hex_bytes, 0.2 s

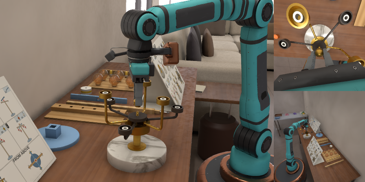R 10 340 916, 0 100 0, -11 0 99, 26. Base. Camera 537, 1 32 95, 100 -2 0

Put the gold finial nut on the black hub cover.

8027FE87B800800800E8A800800800
